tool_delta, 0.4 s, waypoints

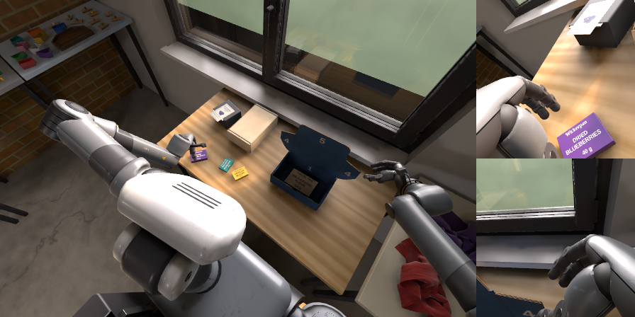R 424 716 355, -52 74 43, 74 14 65, 40, tips 17 18 123, 26 75 124, 6 75 124, -15 75 121. L -280 855 575, 1 100 -1, 22 -1 -98, 75, tips 16 -1 124, 28 -92 125, 6 -93 125, -17 -93 121. Base. Camera 1672, -6 85 52, 100 7 0

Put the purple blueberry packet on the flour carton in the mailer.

R500501501500500500499t500500500i500500500m500499500r500500500 L510489570500500500501t500501500i500500500m500500500r500500500 B500500500
